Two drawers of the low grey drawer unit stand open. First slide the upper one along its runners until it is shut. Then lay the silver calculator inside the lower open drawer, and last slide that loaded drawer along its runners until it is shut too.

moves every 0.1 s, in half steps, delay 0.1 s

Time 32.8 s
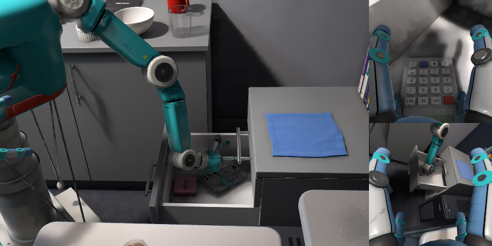C537 R400620401544543579583514446126t500427623i572500623m500572623r428500623e316634359 L518751522573553543568440458126t500573623i573500623m500418618r424500621e467655521

L498498500498500500500m500499500r499500500
Lm500487491r486500492
Lm500486490r482500489
Lr483500488
Lm500494495r492500494
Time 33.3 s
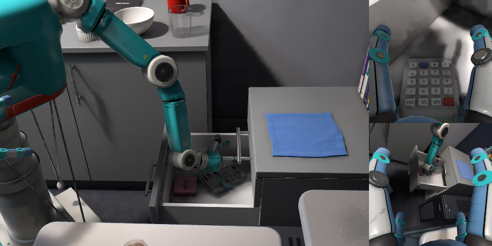C537 R400620401544543579583514446126t500427623i572500623m500572623r428500623e316634359 L518751522573553543568440458126t500573623i573500623m500408612r408500612e467654521

Lm500497497r499500498
Lm500499499r502500501
Lm500501500r503500502
hold
hold
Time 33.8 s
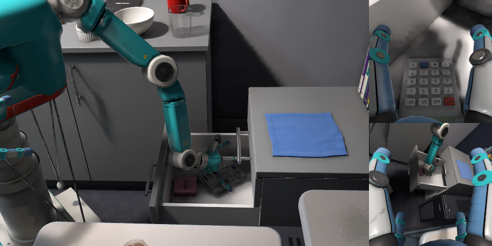C537 R400620401544543579583514446126t500427623i572500623m500572623r428500623e316634359 L518751522573553543568440458126t500573623i573500623m500409611r408500611e467654521

Lm500498499
Lm500496497
L500492500m500494496
L492466500m500493495
L479436504m500498499
L448430506m500504503
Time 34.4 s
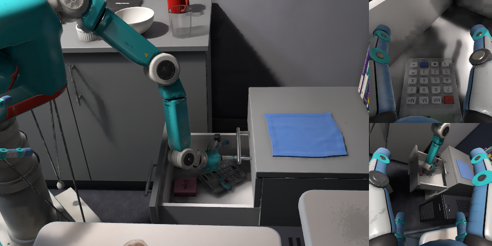C537 R400620401543543579583514446126t500427623i572500623m500572623r428500623e316634359 L517747522573553543568440458126t500573623i573500623m500402607r409500611e472648525

L421434507500504500500m500506504
L415430508500510500500m500504503
L423422507500518502500m500502502
L431414507499526504500
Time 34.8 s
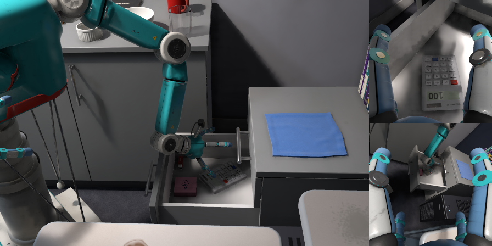C537 R400620401543543579583514447126t500427623i572500623m500572623r428500623e316634359 L501732523575554539566440455126t500573623i573500623m500408611r409500612e478637535

L436410506499530504500
L431418499499534504500
L425432489499538504500
L418452480499538504500e500498500
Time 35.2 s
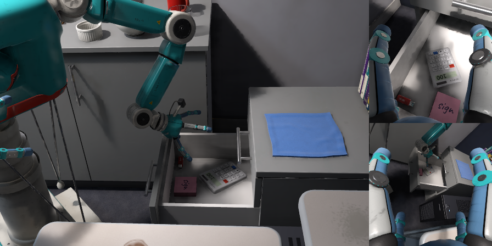C537 R400620401543543579583514447126t500427623i572500623m500572623r428500623e316634359 L486714523580557519556442441126t500573623i573500623m500408612r409500612e481627542

L416468471500538502500
L414482462500538500500
L412494458500538498500
L411498456500538498500e469566484
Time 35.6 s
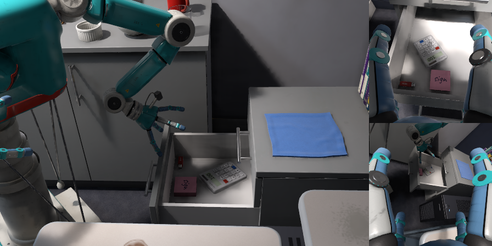C537 R400620401544543579583514446126t500427623i572500623m500572623r428500623e316634359 L468708515581559496538442428126t500573623i573500623m500409612r409500612e479635538

L411500458500538500500e459564510
L412504458500538500500e454560517
L416512459500536500500e451556513
L420532462500536500500e446554516
